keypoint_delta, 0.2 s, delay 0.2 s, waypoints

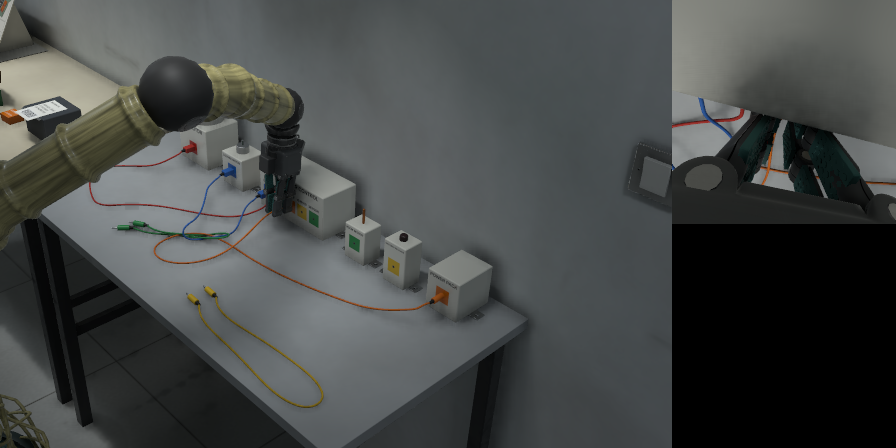R -109 948 1606, -5 100 -6, 68 -1 -74, 11. Base. Camera 1005, 1 53 85, 100 -2 0

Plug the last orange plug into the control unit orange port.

R499500500493499510510499492 B500500500
